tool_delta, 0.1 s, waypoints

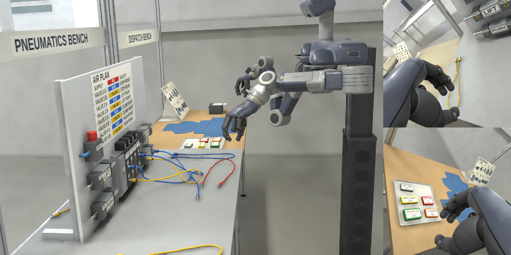R 261 406 2365, -14 98 15, -67 -21 71, 27, tips 15 26 124, 24 68 126, 6 68 125, -10 40 66, -21 39 59. L 127 405 1463, -18 98 -10, 85 21 48, 27, tips 15 -26 124, 24 -67 125, 6 -68 125, -10 -40 66, -21 -39 60. Base. Camera 1557, -1 24 97, 100 5 0

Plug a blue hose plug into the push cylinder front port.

R500500500 L500500500500500499499t500500500i500500500m500501500r500500500l500500500 B503551500
